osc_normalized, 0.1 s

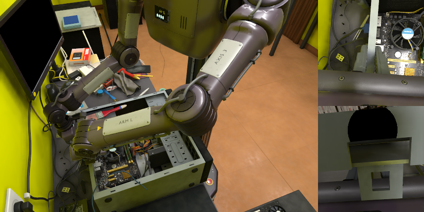R 427 -278 48, -19 11 -98, 47 88 0, 27. L 468 -110 167, -13 -49 -86, -87 46 -14, 13. Base. Camera 635 401 901, -51 -47 -72, -67 74 0

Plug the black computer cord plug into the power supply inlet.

[-0.012, 0.007, -0.003, 0.007, 0.017, 0.004, 0.73, 0.004, -0.001, -0.003, 0.000, 0.000, 0.000, 0.88, 0.000, 0.000, 0.000]
